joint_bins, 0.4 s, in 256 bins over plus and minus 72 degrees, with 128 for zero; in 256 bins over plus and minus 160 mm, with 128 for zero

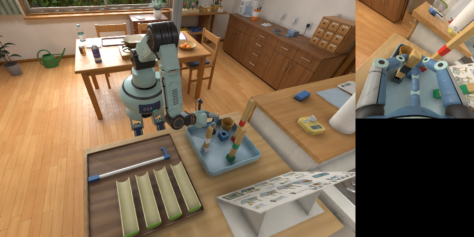R joints -5 41 116 87 73 -74, 402 276 136, -4 96 -29, 100 4 1, 13, tips 0 -23 146, 6 7 143, -8 7 143. Torso joints 283. Base. Camera 938 -187 773, -65 29 -70, 37 93 5

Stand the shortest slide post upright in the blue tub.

128 131 128 130 129 125 0 128 128 128 128 128 128 128 128 128 128 128 128 128
